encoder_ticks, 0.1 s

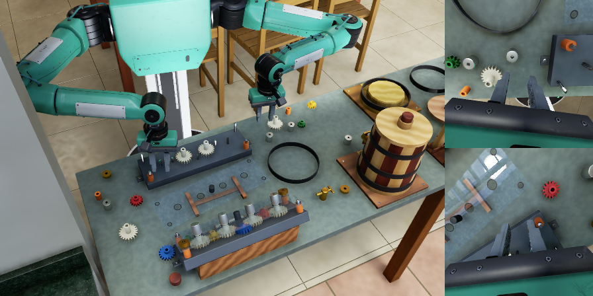R joints 96 30 -99 109 -97 83 -88, 557 -81 108, 17 -3 -99, -21 -98 0, 29. L joints 72 69 -74 135 85 -93 65, 401 291 94, 0 -1 -100, 0 -100 1, 31. Torso joints 586. Base. Camera 1423 -75 1092, -67 14 -73, 21 98 -1
3140,2387,925,3287,945,2992,1047,29,2863,2836,1210,3588,3012,984,2789,31,586,0,0,2048

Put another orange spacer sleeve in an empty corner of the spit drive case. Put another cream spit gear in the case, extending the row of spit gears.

3130,2414,919,3228,936,2983,1013,29,2831,2938,1210,3627,3002,1026,2737,31,586,0,0,2048
